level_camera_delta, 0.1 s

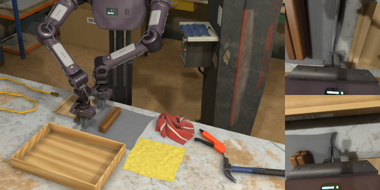R -260 1100 1463, 0 100 0, -93 0 36, 6. L -188 1100 1639, 0 100 1, -93 -1 37, 4. Base. Camera 1114, 2 53 85, 100 -3 0

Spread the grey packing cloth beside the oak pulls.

R501501499500500500499 L502502499500500499501 B500500500
